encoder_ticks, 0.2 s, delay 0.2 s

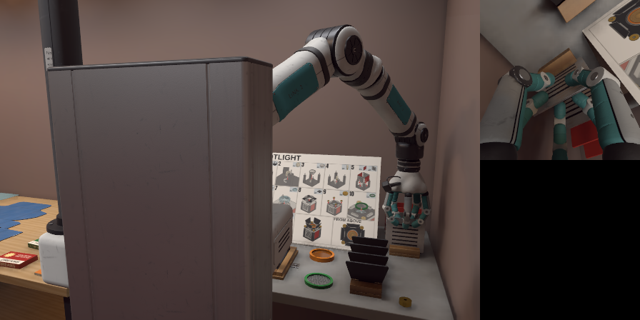R joints 30 53 71 0 55 -31, 636 -331 900, 0 0 -100, 100 1 0, 35, tips 0 -25 146, 24 -8 146, 15 20 147, -15 20 146, -24 -8 146. Torso joints 703. Base. Camera -491 -257 1262, 92 35 -17, 36 -93 -1
2389,2655,2857,2048,2678,1700,35,0,-25,146,24,-8,146,15,20,147,-15,20,146,-24,-8,146,703,0,0,2048

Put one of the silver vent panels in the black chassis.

2389,2656,2856,2048,2678,1699,24,0,-20,146,20,-6,146,11,15,147,-12,16,146,-19,-6,146,703,0,0,2048
